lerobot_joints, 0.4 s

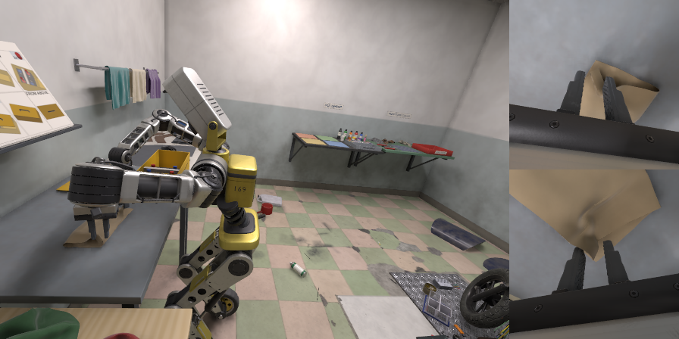R joints 112 10 -116 97 -70 67 -158, 401 3 861, 0 0 -100, 84 -55 0, 26. L joints 121 49 -128 119 -78 69 168, 382 208 861, 0 0 -100, 96 29 0, 26. Torso joints 319. Base. Camera -33 876 1400, -9 -93 -35, -99 5 13
{"right_j1.pos": 111.8, "right_j2.pos": 10.0, "right_j3.pos": -115.6, "right_j4.pos": 97.3, "right_j5.pos": -69.7, "right_j6.pos": 67.2, "right_j7.pos": -158.4, "right_grip.pos": 23, "left_j1.pos": 120.9, "left_j2.pos": 49.1, "left_j3.pos": -127.6, "left_j4.pos": 119.1, "left_j5.pos": -78.4, "left_j6.pos": 69.1, "left_j7.pos": 168.1, "left_grip.pos": 23, "t1.pos": 318.6, "forward.pos": 0.0, "left.pos": 0.0, "turn_left.pos": 0.0}

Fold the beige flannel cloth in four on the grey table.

{"right_j1.pos": 116.7, "right_j2.pos": 11.8, "right_j3.pos": -113.6, "right_j4.pos": 95.9, "right_j5.pos": -64.4, "right_j6.pos": 71.4, "right_j7.pos": -159.0, "right_grip.pos": 35, "left_j1.pos": 125.8, "left_j2.pos": 51.8, "left_j3.pos": -124.3, "left_j4.pos": 116.5, "left_j5.pos": -72.7, "left_j6.pos": 76.8, "left_j7.pos": 155.2, "left_grip.pos": 35, "t1.pos": 317.8, "forward.pos": 0.1, "left.pos": 0.0, "turn_left.pos": 0.0}
